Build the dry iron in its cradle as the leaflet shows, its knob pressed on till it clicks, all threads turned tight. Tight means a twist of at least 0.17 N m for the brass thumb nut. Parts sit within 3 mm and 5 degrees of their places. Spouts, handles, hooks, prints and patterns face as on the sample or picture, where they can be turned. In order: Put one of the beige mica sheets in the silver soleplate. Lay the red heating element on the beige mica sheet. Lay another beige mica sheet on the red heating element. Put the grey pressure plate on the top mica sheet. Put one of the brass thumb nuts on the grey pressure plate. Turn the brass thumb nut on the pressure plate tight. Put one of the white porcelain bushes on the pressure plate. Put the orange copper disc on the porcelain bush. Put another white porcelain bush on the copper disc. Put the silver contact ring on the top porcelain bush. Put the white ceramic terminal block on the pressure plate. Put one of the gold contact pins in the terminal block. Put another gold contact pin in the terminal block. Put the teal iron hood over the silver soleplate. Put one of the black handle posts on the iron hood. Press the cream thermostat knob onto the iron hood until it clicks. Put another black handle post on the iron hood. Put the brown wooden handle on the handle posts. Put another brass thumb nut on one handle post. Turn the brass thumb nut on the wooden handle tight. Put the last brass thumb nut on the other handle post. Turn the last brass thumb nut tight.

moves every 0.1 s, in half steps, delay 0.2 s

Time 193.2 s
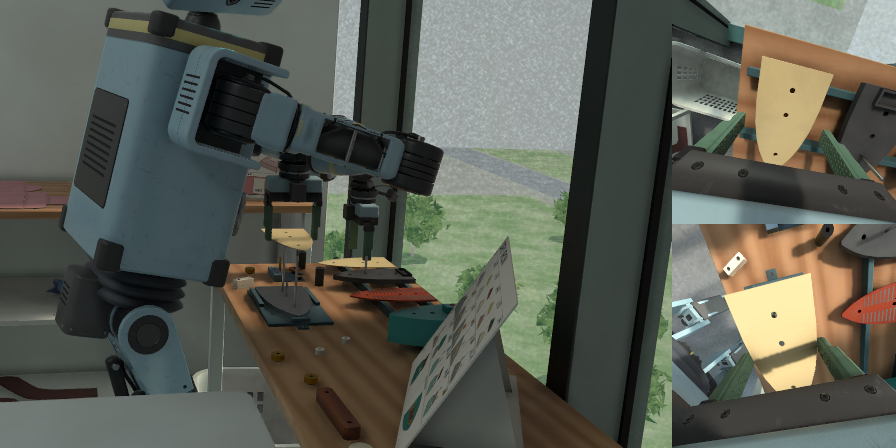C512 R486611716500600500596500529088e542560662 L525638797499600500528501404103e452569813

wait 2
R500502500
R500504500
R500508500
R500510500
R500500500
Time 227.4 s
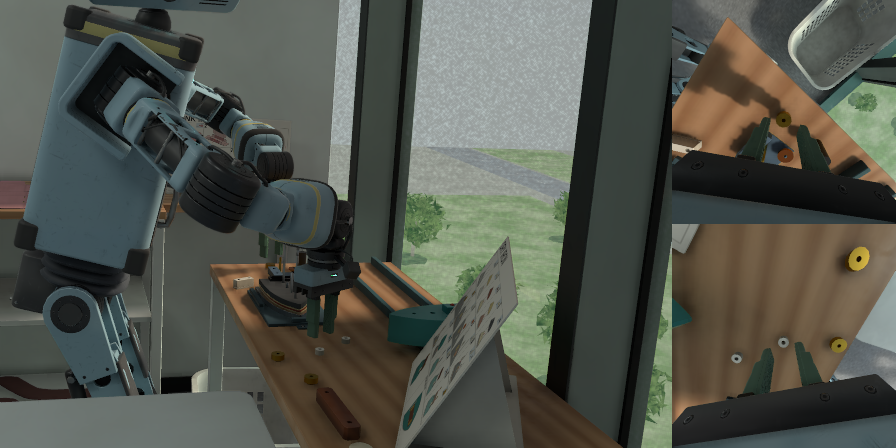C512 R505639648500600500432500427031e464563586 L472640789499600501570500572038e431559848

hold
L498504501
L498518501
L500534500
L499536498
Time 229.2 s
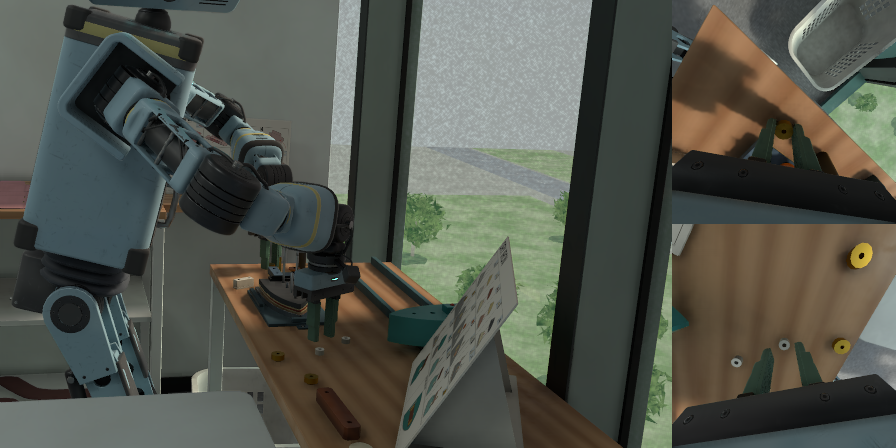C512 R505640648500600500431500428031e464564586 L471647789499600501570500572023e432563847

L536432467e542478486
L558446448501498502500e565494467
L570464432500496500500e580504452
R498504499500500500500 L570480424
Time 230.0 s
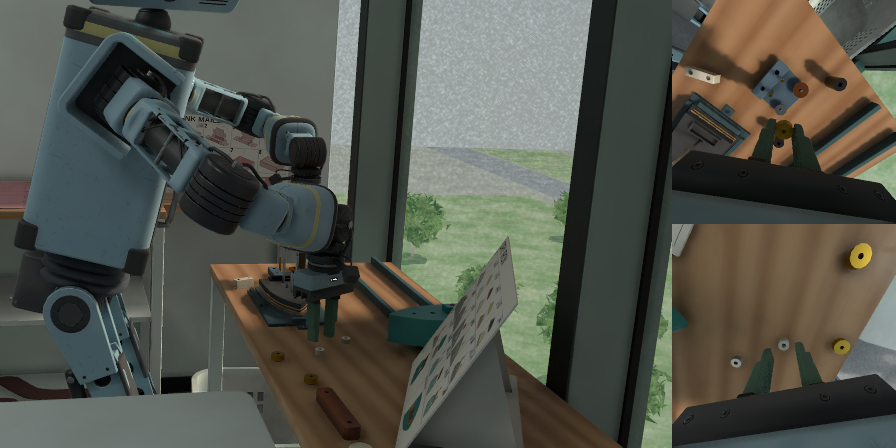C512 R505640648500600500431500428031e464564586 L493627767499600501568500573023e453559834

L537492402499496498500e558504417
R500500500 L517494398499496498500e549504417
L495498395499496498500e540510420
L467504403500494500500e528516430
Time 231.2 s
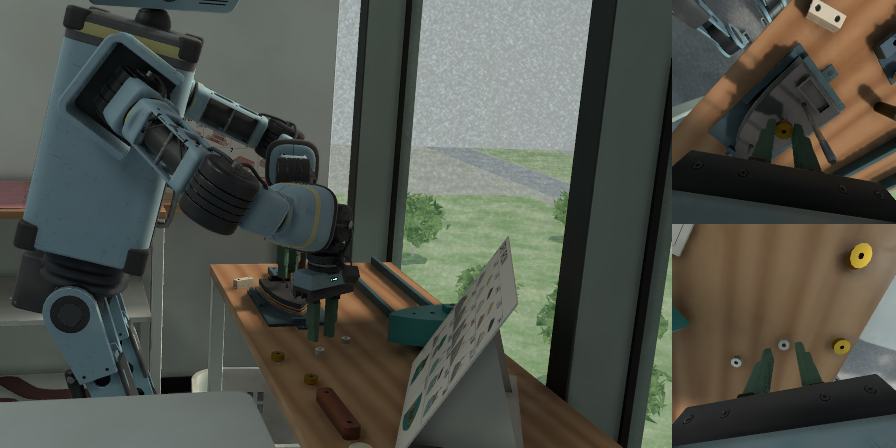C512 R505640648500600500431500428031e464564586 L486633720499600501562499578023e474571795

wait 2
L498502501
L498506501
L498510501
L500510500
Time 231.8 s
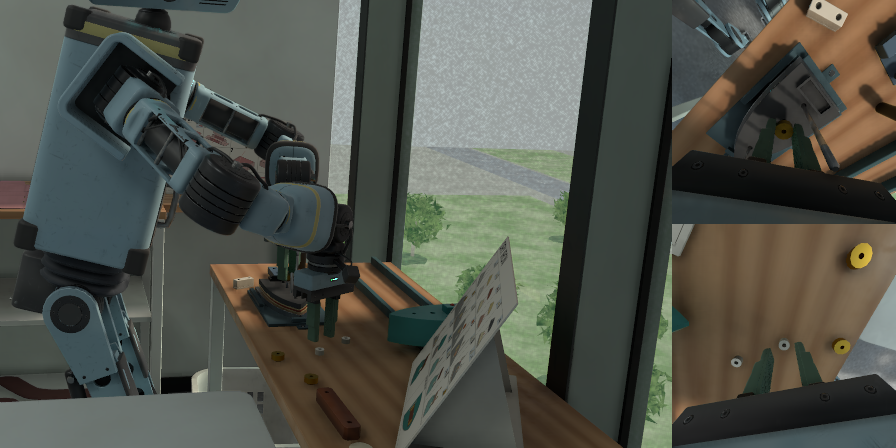C512 R505640648500600500431500428031e464564586 L486634720500600501562499578023e474571795

L500512500
L500516500
L499512502
hold
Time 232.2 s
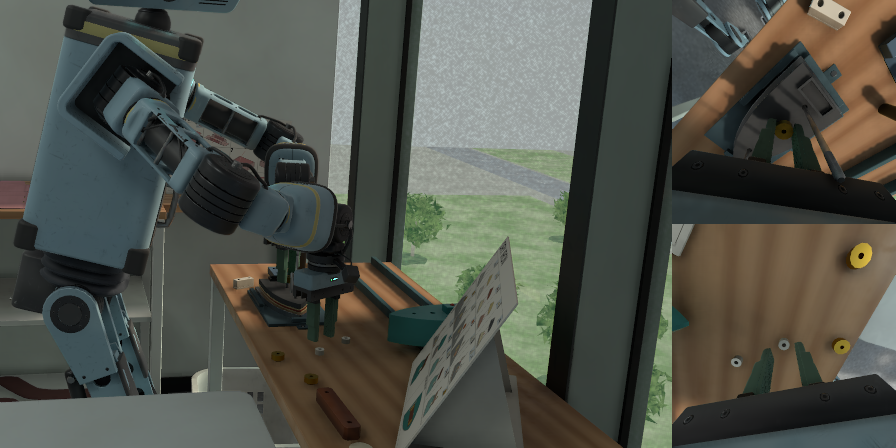C512 R505640648500600500431500428031e464564586 L486636720500600501562499578023e473572795

hold
L500500500
hold
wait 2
L501500502500546500505
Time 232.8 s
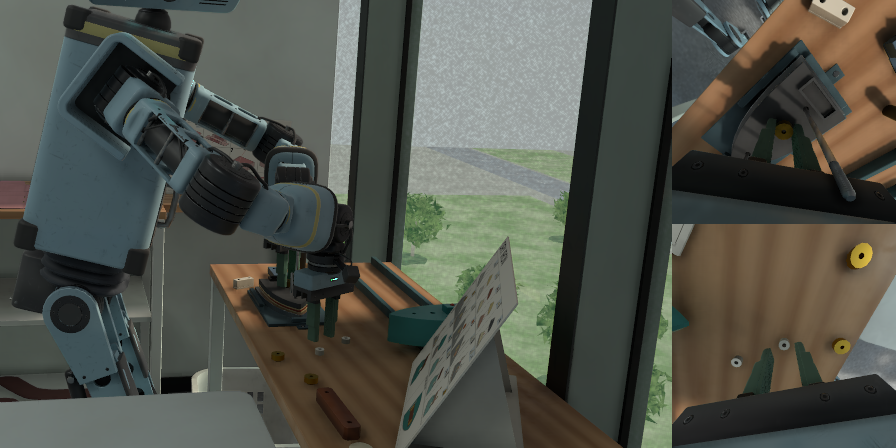C512 R505640648500600500431500428031e464564586 L486637720500600501562499578023e473573794

L501500502500592500500
L501500502502608499500
L500500500502610499500e515466496
L498500501500610500500
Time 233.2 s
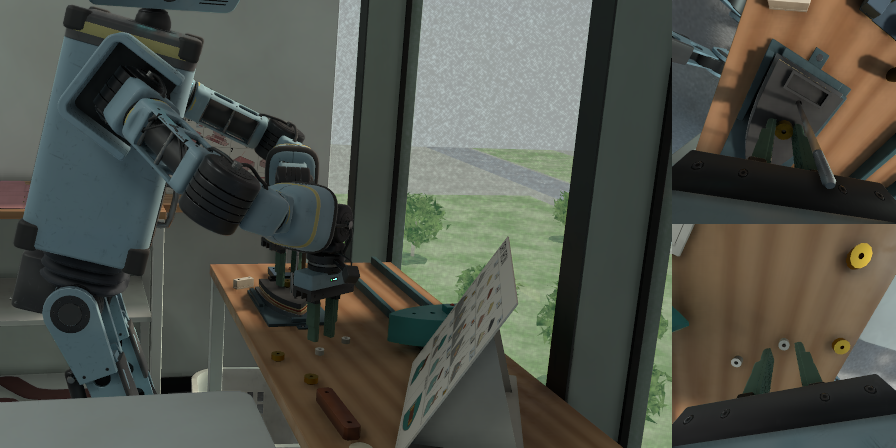C512 R505640648500600500431500428031e464564586 L486637720500600501590500544023e474571794

L498500501500596500510
L498500501500520500507
L501498498500436500500
L500500500500398500500e492522502
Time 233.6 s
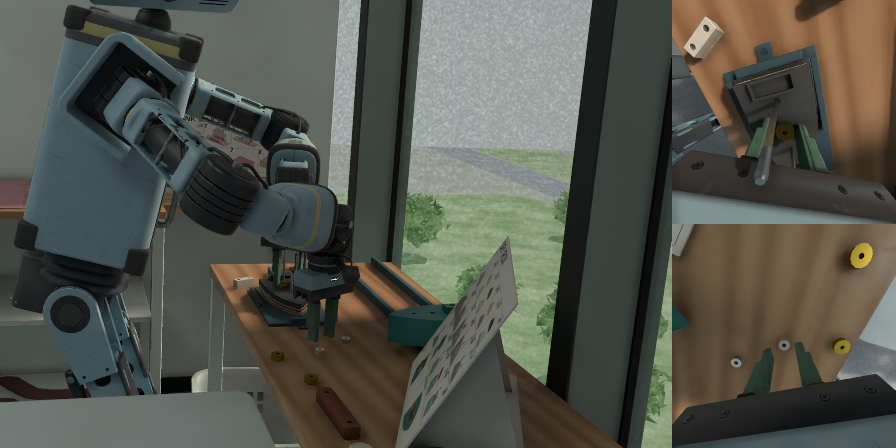C512 R505640648500600500431500428031e464564586 L486637720500600501597501476032e477565794

L501500502500390500500
L500500500500388500500
L500500500500404500489
L500500500500482500500
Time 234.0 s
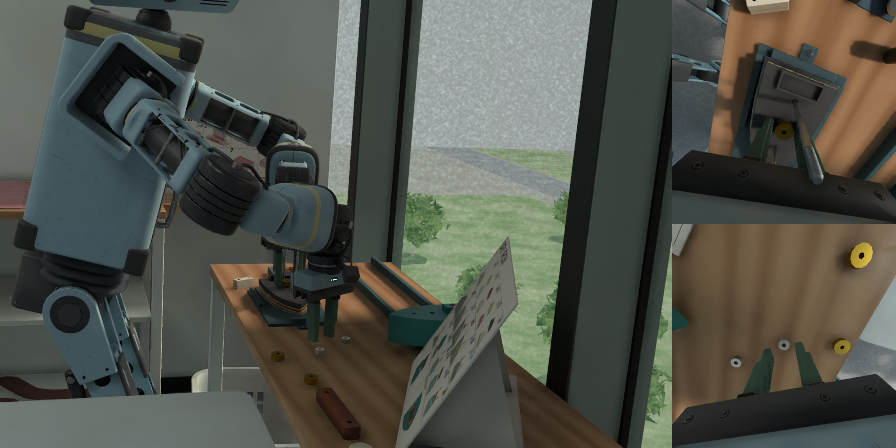C512 R505640648500600500431500428031e464564586 L486637720499600501587500549030e475569794

L500500500500564500500e510476497
L500500500500604500500
L500500500500610500495
L499500498500610500500
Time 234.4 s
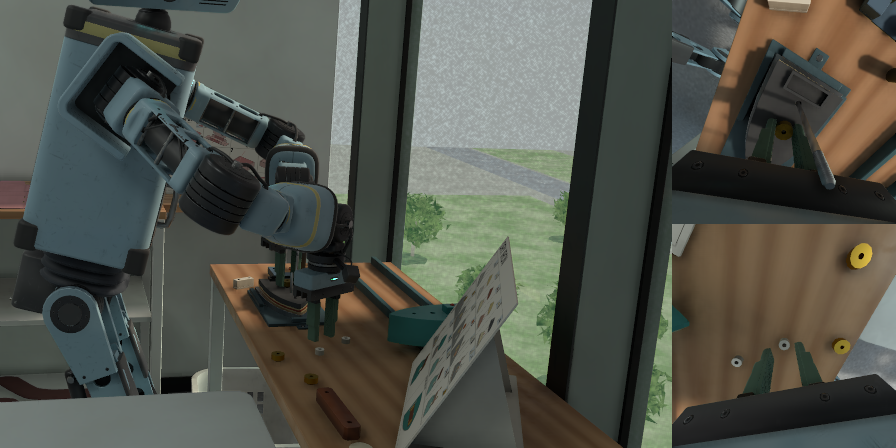C512 R505640648500600500431500428031e464564586 L486637720499600501590500544023e474571794

L498500499500594500510
L498500499500518500507e505492496
L498500499500436500500
L502500499500396500500
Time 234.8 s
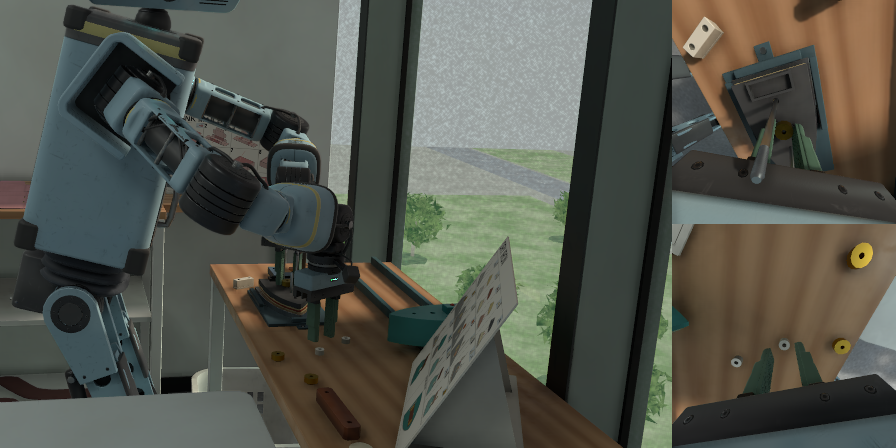C512 R505640648500600500431500428031e464564586 L486637720499600501597501476031e476565794

L502500501500388500500
L502500501502388499500e486526502
L500500500500404500489
L500500500500484500500
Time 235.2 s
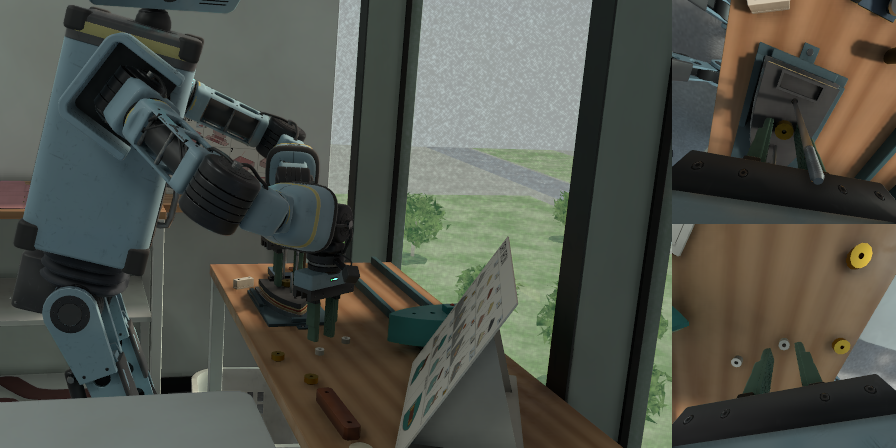C512 R505640648500600500431500428031e464564586 L486637720499600501587500549030e475570794

L500500500500566500500
L500502500500604500500
L498502501500610500494e516466498
L498502501500610500500
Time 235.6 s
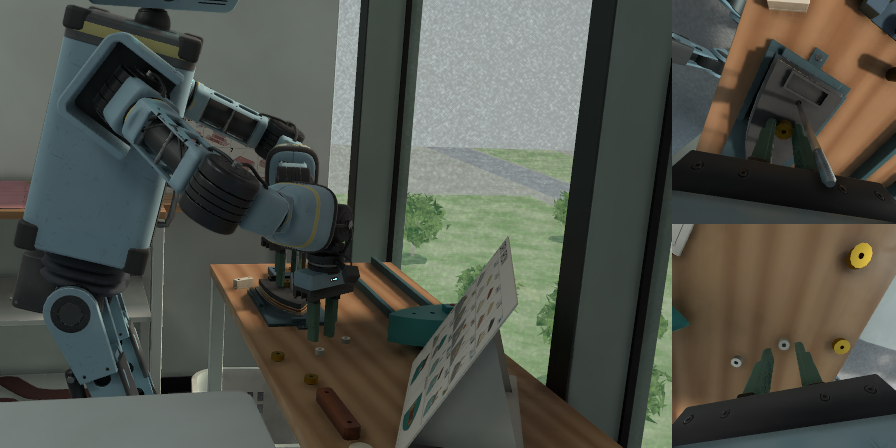C512 R505640648500600500431500428031e464564586 L486637720499600501590500544024e474571794

L498502501500594500510
L498502501500518500507
L500500500500436500500
L500498500500396500500e490524503
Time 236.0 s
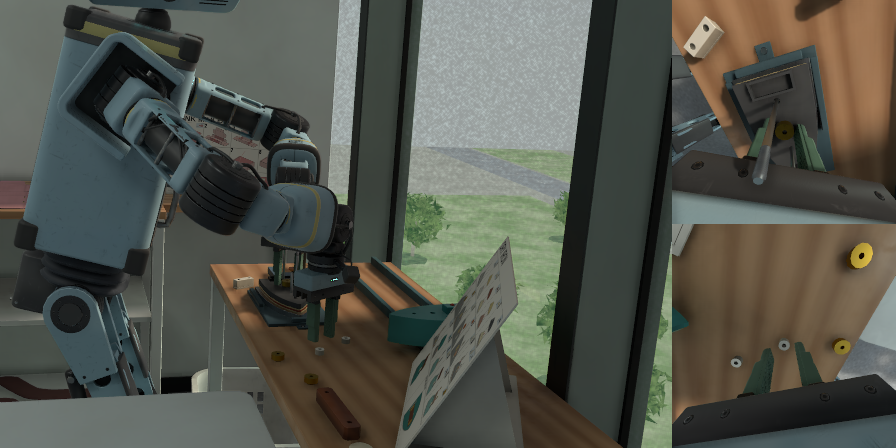C512 R505640648500600500431500428031e464564586 L486638720499600501597501476034e477564793

L502500499502390499500
L502500499500390500500
L500500500500406500489
L500500500500482500500
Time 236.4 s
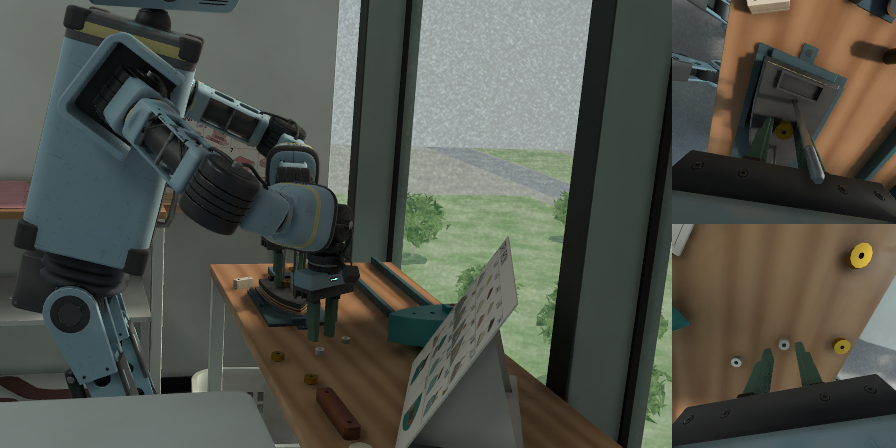C512 R505640648500600500431500428031e464564586 L486638720499600502587500549031e475569794

L500500500499564498500e512476499
L500500500499602498500
L500500500500610500494
L498500499502610499500
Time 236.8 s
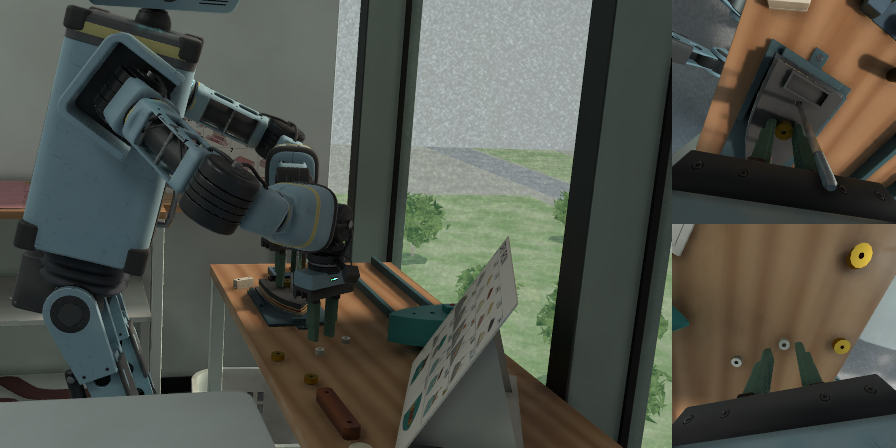C512 R505640648500600500431500428031e464564586 L486638720500600501590500544024e474570794

L498500499502596499510
L498500499500518500507e503492497
L500498500500436500500
L501500502500396500500
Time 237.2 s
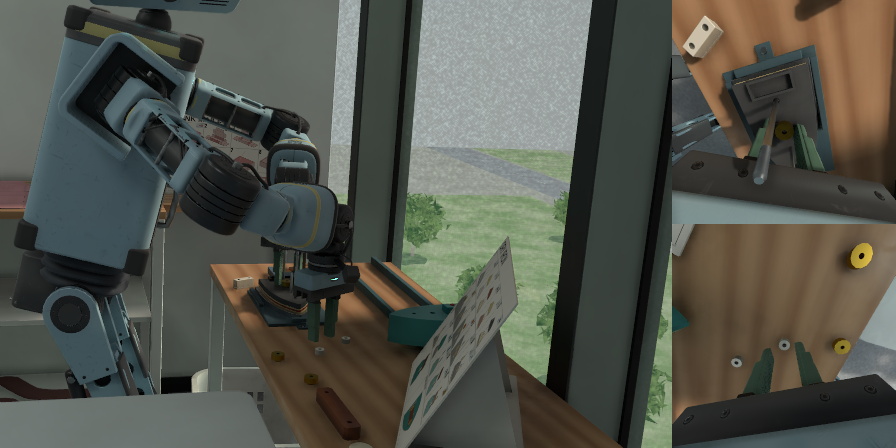C512 R505640648500600500431500428031e464564586 L486638720500600502597500476034e477565793

L502500501500388500500
L502500499500390500500e488526503
L500500500500406500489
L498500501500484500500
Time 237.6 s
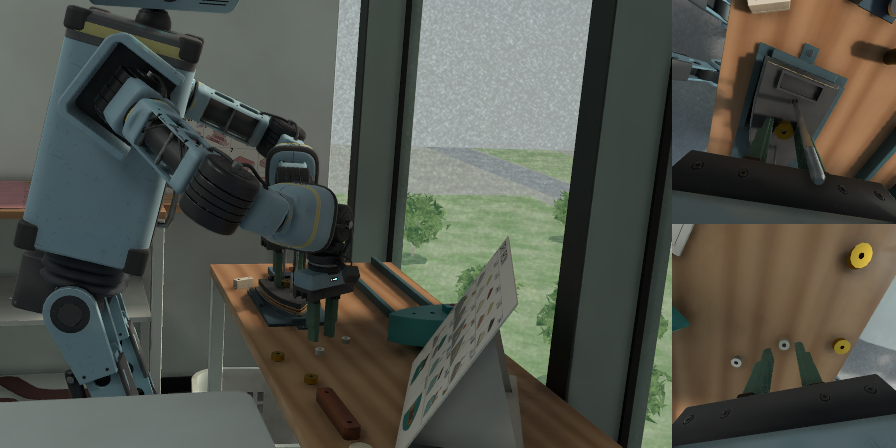C512 R505640648500600500431500428031e464564586 L486637720500600501587500549031e475570794

L500500500500566500500
L500500500500602500500
L498500501500610500495e513466496
L498500501500610500500
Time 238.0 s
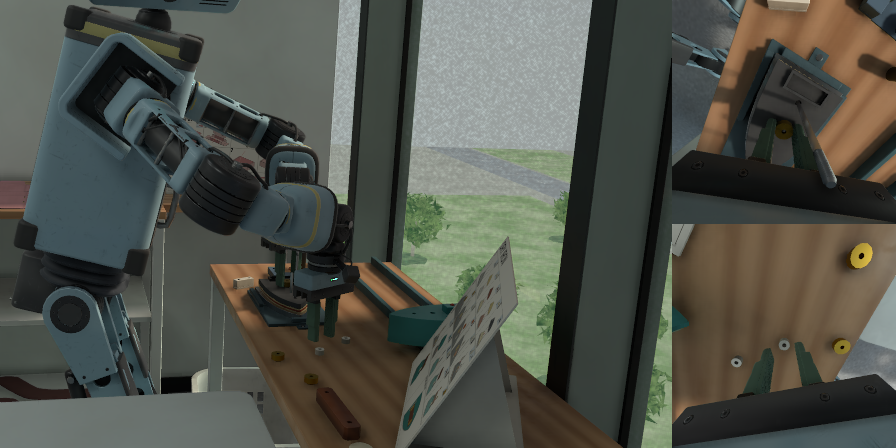C512 R505640648500600500431500428031e464564586 L486637720500600501590500544024e474570794

L498500501500594500510
L498500501500518500507
L498500501500436500500
L500500500500396500500e492524502
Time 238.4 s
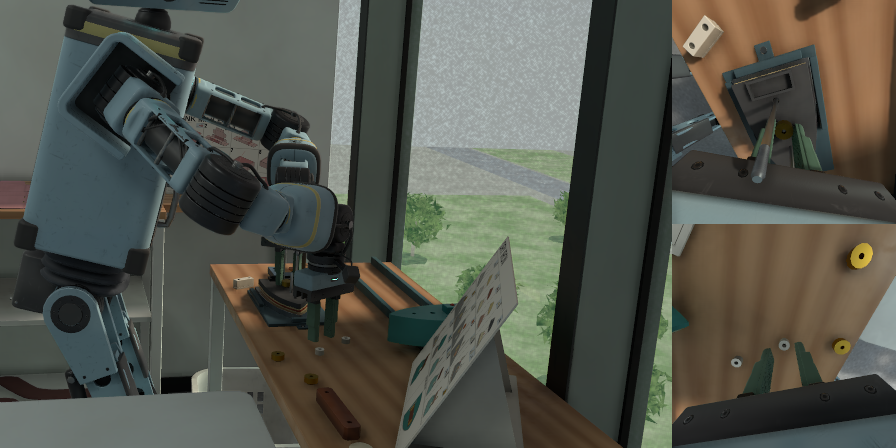C512 R505640648500600500431500428031e464564586 L486637720500600501597501476032e477564793

L502500499500390500500
L502500499500388500500
L501500502500404500489
L501500502500484500500
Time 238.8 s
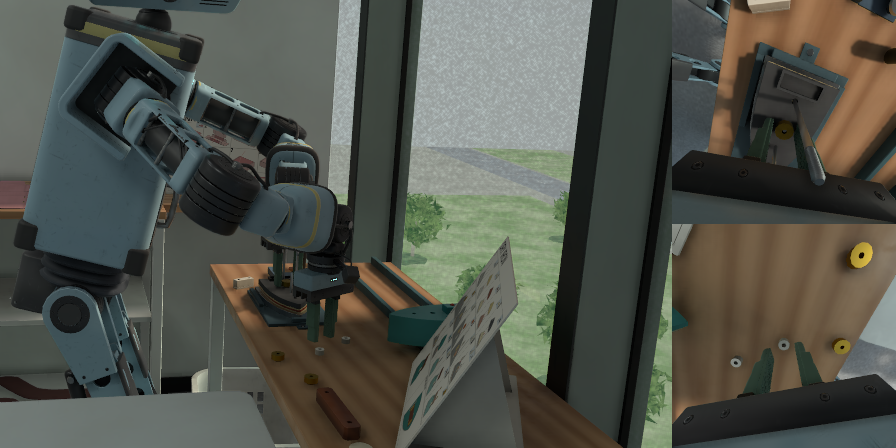C512 R505640648500600500431500428031e464564586 L486637720499600501587500549030e475569794

L500500500500566500500e512476497
L500500500502604499500
L500500500500610500496
L499500498500612500500
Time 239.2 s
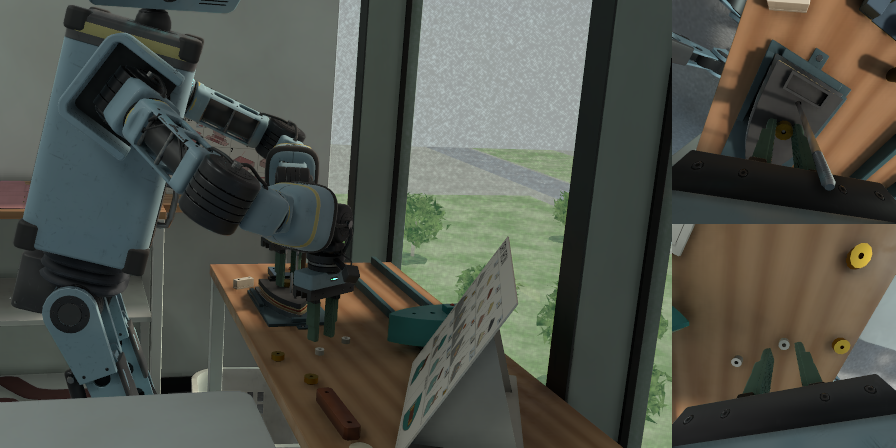C512 R505640648500600500431500428031e464564586 L486637720499600501590500544022e474570794

L499500498500596500510
L498500499500516500508e503492497
L500500500500436500500
L500500500500396500500
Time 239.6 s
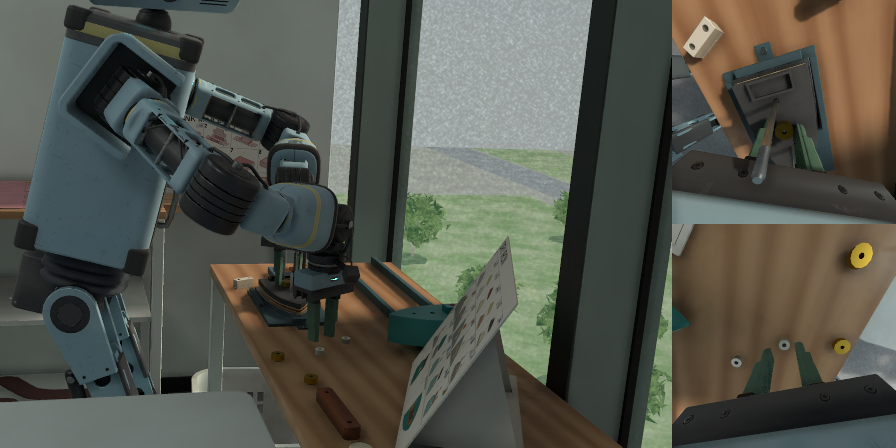C512 R505640648500600500431500428031e464564586 L486638720499600501597501476032e477565793

L501500502500390500500
L500500500500390500500e488526503
L500500500500404500489
L502500499500482500500
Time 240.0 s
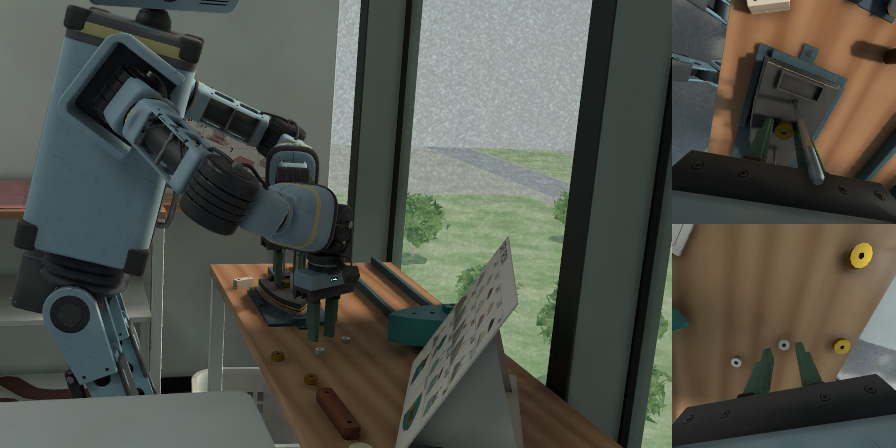C512 R505640648500600500431500428031e464564586 L485637720499600501587500549030e475569794

L500502500500566500500
L500502500500604500500
L500502500500608500496e513466496
L498502501500610500500
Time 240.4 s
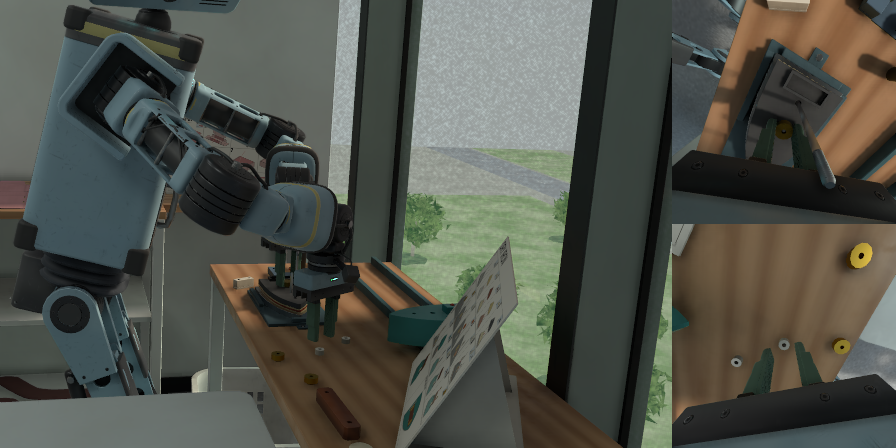C512 R505640648500600500431500428031e464564586 L486637720499600501590500544022e474570794

L498502501500602500500
L498502501500564500500
hold
L498502501500504500500
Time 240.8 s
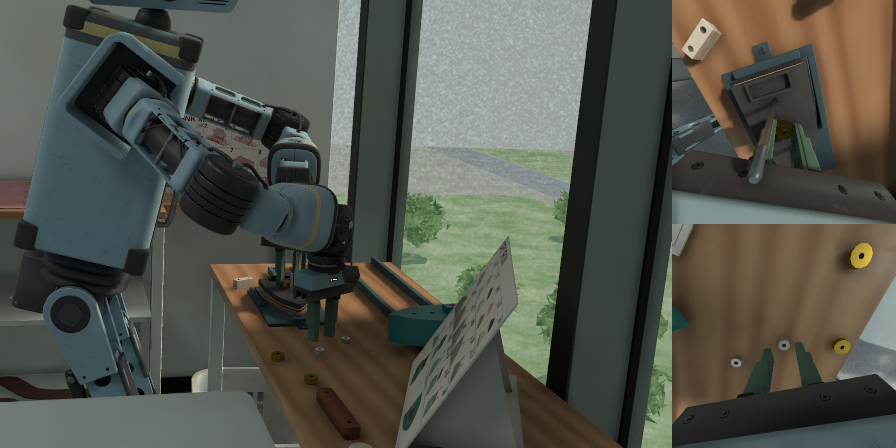C512 R505640648500600500431500428031e464564586 L486637720499600501595501470022e477564793

hold
hold
L500500500500500500500
hold
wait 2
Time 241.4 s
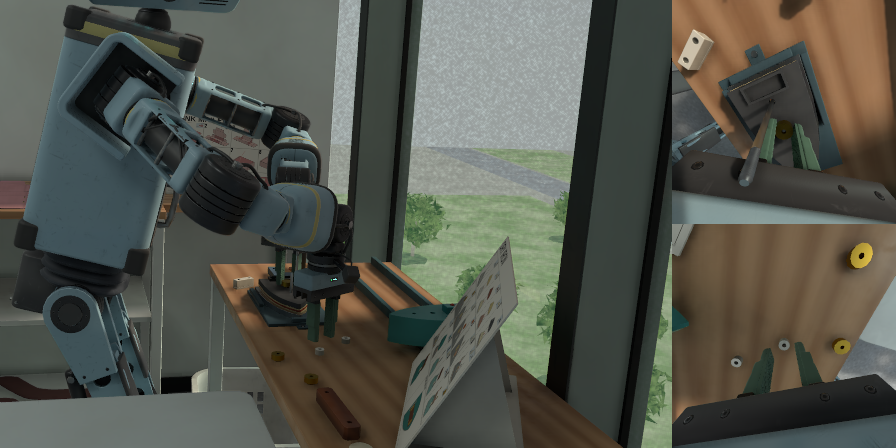C512 R505640648500600500431500428031e464564586 L486637720499600501594501465022e477563793

L500500500500454500510
L498500501500410500508
L498502501500394500500
L500500500500392500500e490526501
L502500499500390500500
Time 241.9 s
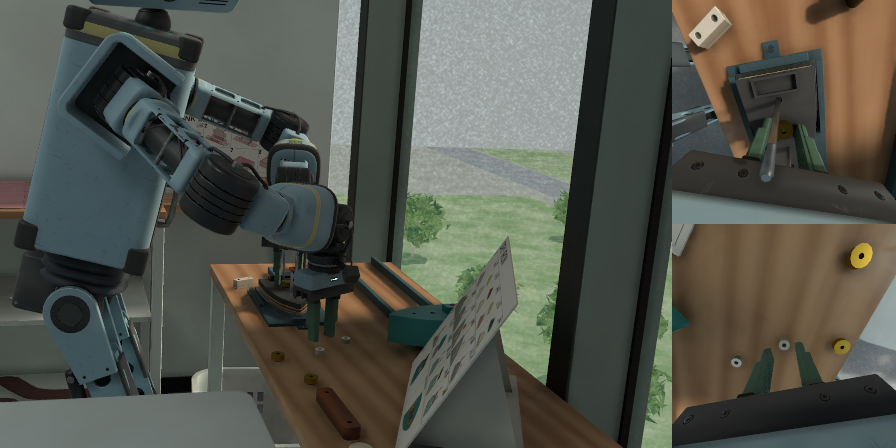C512 R505640648500600500431500428031e464564586 L486637720499600501600501497030e476566794

L500500500500398500489
L501500502500472500500
L500500500500558500500
L500500500502602499500e515466496
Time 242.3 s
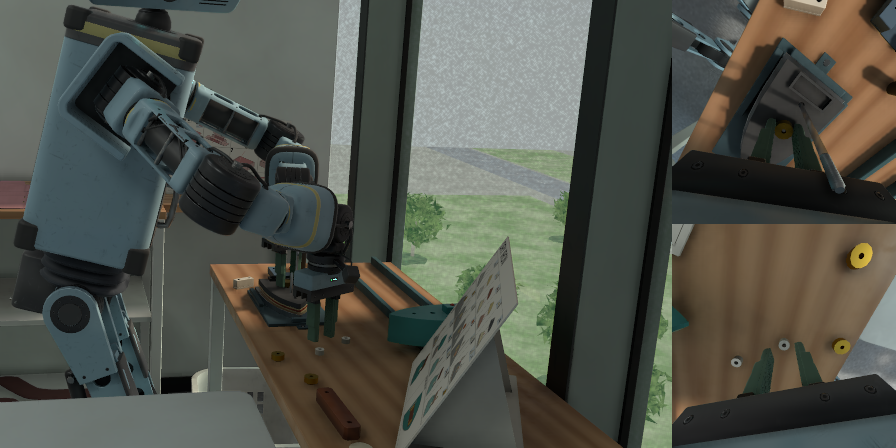C512 R505640648500600500431500428031e464564586 L486638720500600501572500570024e473572794

L500500500500612500495
L498500501500612500500
L498500501500600500510
L498500501500528500507e505490496
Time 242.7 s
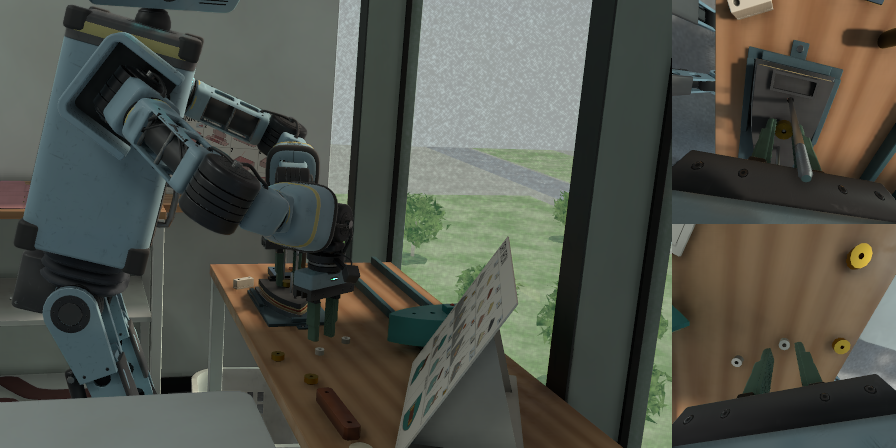C512 R505640648500600500431500428031e464564586 L486638720500600501599500516023e476567794

L500500500500442500500
L500500500500398500500
L502500499500390500500
L502500499500390500500e488526501
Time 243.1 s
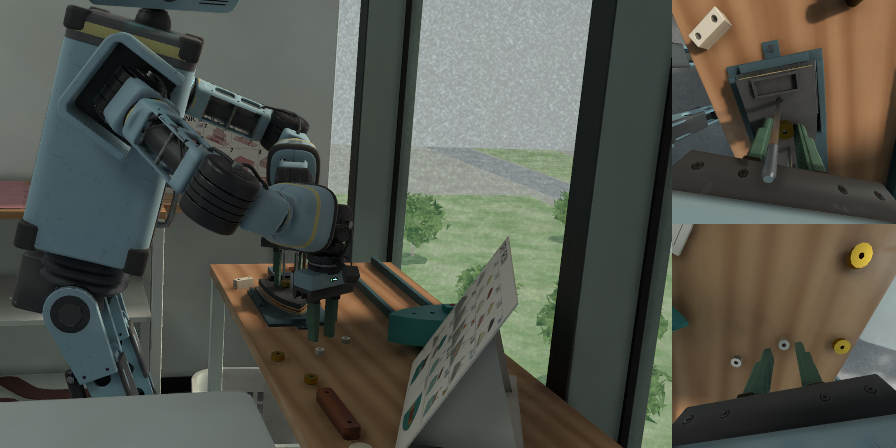C512 R505640648500600500431500428031e464564586 L485638720499600501600501497030e476566794

L501500502500400500489
L501500502500474500500
L500502500500558500500
L500502500502600499500
